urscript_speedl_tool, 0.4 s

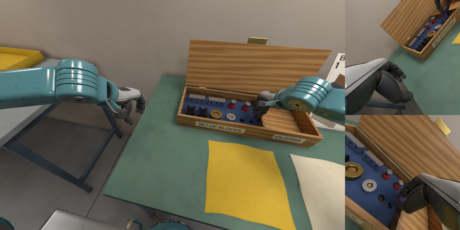R 348 410 381, 1 100 4, 22 -4 98, 6, tips 15 35 124, 20 56 126, 4 55 125. L -127 347 311, 0 100 0, -39 0 -92, 40, tips 15 -19 124, 21 -74 125, 4 -74 126. Base. Head 12 48. Camera 490, 0 74 67, 100 0 0

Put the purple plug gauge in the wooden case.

speedl(in_tool([0.000, 0.000, 0.008, 0.00, 0.00, 0.00]), a=5) # right
rq_move(255) # right
set_thumb([-0.002, 0.000, 0.002]) # right
set_index([0.000, 0.000, 0.000]) # right
set_middle([0.000, 0.000, 0.000]) # right
speedl(in_tool([0.000, 0.000, 0.000, 0.00, 0.00, 0.00]), a=5) # left
rq_move(149) # left
set_thumb([0.000, 0.000, 0.000]) # left
set_index([0.000, 0.000, 0.000]) # left
set_middle([0.000, 0.000, 0.000]) # left
set_base([0.000, 0.000, 0.000])
set_head([0.00, 0.00])
